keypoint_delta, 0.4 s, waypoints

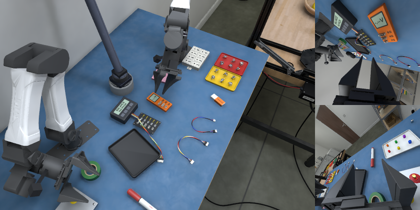R -180 672 210, 92 32 -23, -37 51 -78, 75. L 13 699 571, -23 67 -71, 95 32 0, 26. Camera 800, 1 81 59, 100 -1 0

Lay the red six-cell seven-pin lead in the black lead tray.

L463515461474493497478520537
